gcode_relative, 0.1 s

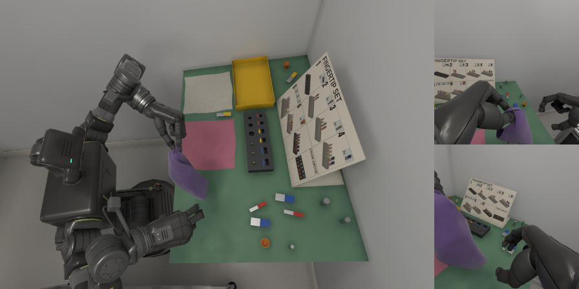R 487 -218 242, 18 41 -89, 98 -8 16, 42, tips 15 18 124, 24 75 125, 7 75 125, -10 40 66, -22 39 60. L 506 -55 331, -2 -72 -70, -98 14 -12, 0, tips 15 -39 126, 16 -53 126, 6 -45 63, -10 -43 56, -22 -42 51. Base. Camera 641 -347 846, -4 46 -89, 97 -20 -14

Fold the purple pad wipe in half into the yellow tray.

T1 G91 G1 X-0.1 Y-4.6 Z-0.2 A2.2 B0.2 C0.0 S41.3
T2 G91 G1 X0.5 Y-1.7 Z1.8
